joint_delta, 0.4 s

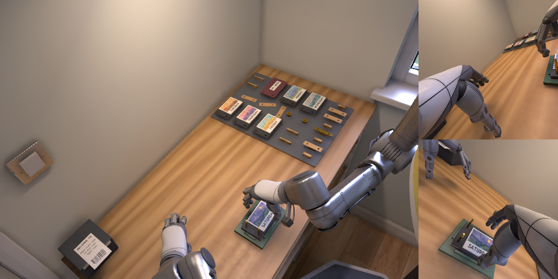R joints 1 12 -56 112 -30 -91 73, 423 -67 69, 2 0 -100, 95 -32 2, 74, tips 11 5 134, 26 96 135, 7 96 136, -10 44 65. L joints 29 37 -51 93 71 -31 -21, 610 87 66, 5 -33 -94, -53 79 -31, 104, tips 9 10 133, 25 -112 135, 6 -113 135, -11 -113 131. Torso joints 906. Base. Camera 342 416 956, 28 -60 -75, -94 -33 -9

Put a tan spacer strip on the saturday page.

R483578554601552489456501t500500500i500501500m500500500r500500505 L500500500501498500501500
